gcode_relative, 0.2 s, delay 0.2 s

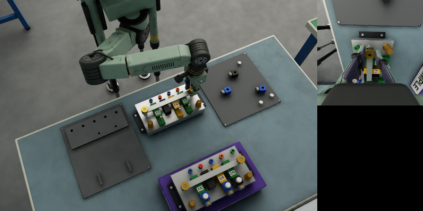R 583 108 95, 0 0 -100, 100 2 0, 25. Base. Camera 1079 -246 1149, -41 17 -90, 41 91 -2

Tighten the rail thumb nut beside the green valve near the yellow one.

G91 G1 X0.0 Y0.0 Z0.8 A0.0 B0.0 C0.9 S39.9
